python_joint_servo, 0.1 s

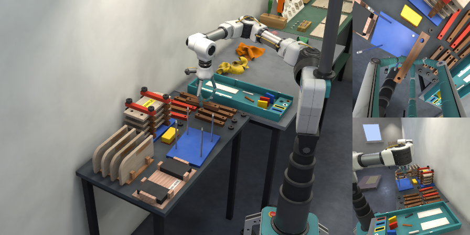R joints 99 42 -91 100 -84 93 -17, 499 -120 216, 0 0 -100, -25 -97 0, 16, tips 0 -22 199, 6 9 196, -5 9 196. Torso joints 359. Base. Camera 230 1751 1437, 17 -80 -57, -98 -21 0
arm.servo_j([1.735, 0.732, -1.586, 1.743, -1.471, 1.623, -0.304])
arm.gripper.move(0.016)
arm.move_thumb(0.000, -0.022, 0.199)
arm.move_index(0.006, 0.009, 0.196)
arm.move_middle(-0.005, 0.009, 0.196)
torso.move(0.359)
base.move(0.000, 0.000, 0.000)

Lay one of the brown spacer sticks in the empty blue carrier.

arm.servo_j([1.731, 0.723, -1.583, 1.732, -1.467, 1.617, -0.305])
arm.gripper.move(0.002)
arm.move_thumb(0.000, -0.003, 0.193)
arm.move_index(-0.005, -0.003, 0.190)
arm.move_middle(0.005, -0.003, 0.190)
